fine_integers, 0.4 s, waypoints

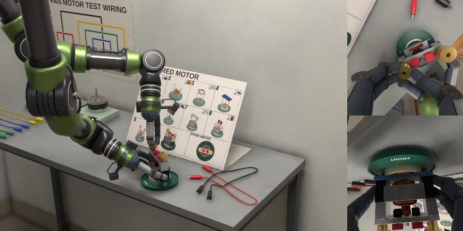R 455 -104 46, 79 -18 -59, 22 98 0, 83, tips 0 -51 145, 12 49 147, -12 49 146. L 469 -72 121, 0 0 -100, -68 -74 0, 16, tips 0 17 145, 12 -16 147, -12 -16 146. Base. Camera -393 -1325 855, 55 73 -39, 79 -61 -4
45534,-10360,4636,2478,21895,-1211,8338,0,-5137,14509,1151,4908,14654,-1152,4914,14633,46921,-7155,12065,-29237,11413,-46,1600,0,1731,14472,1152,-1574,14654,-1151,-1584,14628,0,0,0

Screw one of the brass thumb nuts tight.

45516,-10356,4663,2463,21900,-1229,6849,0,-2147,14149,1151,2492,14457,-1151,2390,14426,46799,-6923,12084,-18910,25152,-96,117,0,829,14164,1151,-771,14366,-1151,-877,14402,2,-1,-1
